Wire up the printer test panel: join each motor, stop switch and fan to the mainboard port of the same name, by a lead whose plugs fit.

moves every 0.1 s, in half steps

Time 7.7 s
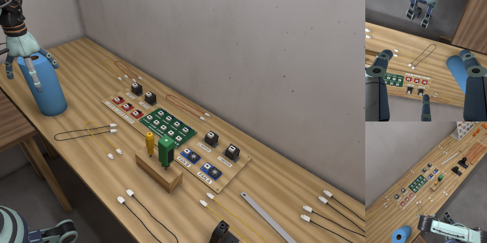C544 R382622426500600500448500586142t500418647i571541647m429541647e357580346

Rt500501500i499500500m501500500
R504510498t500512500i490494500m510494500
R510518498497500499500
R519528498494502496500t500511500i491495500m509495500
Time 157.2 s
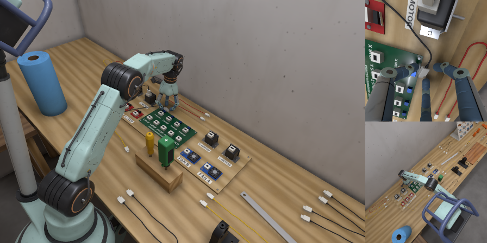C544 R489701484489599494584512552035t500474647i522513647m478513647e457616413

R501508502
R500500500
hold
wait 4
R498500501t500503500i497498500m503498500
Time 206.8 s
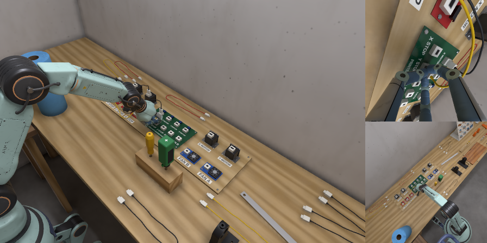C544 R477697454532587538561450561003t500497644i512503646m487504645e402596382

R503494501
Ri470493480
hold
R500496500
hold
R500500500
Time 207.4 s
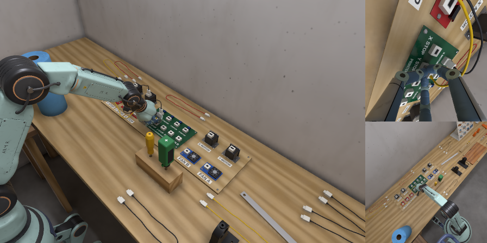C544 R477697454532587538561450562003t500496644i512503646m487503645e402596382

hold
hold
hold
R500500500
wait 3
Ri472491481m526491482
Rt500502499i486496493m514496493
R500498500t500499500i500501500m500500501
Rt500498500i502501500m498501500
Rt500496500i503503500m497503500
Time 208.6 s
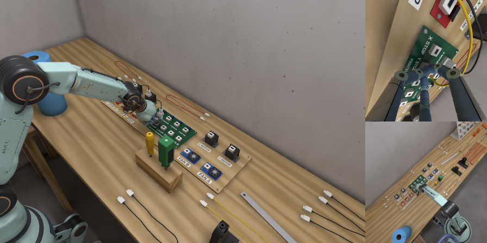C544 R477697454532587538561450562008t500494645i515503646m485504646e401595382

Rt500486501i507506500m493507500
Rt500485501i507508500m492509500
Rt500489501i503505500m496506500
Rt500495501m501501500
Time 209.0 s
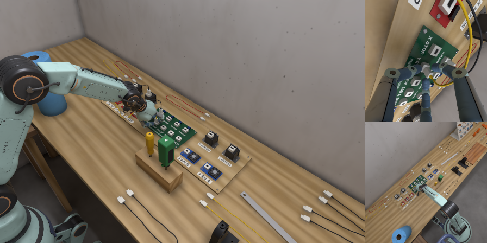C544 R477697454532587538561450562028t500480646i520510646m479512646e401595382

Rm503499501
hold
R500502500i499500500
hold
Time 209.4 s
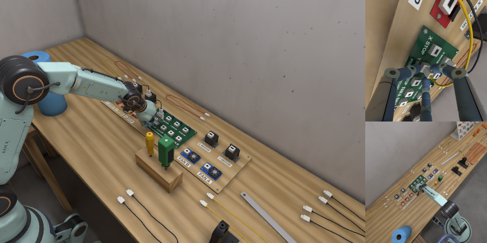C544 R477697454532587538561450562026t500479646i519510646m482510647e401596382

R493488494
R483468483
R471452465501504506500
R456444448501512517500
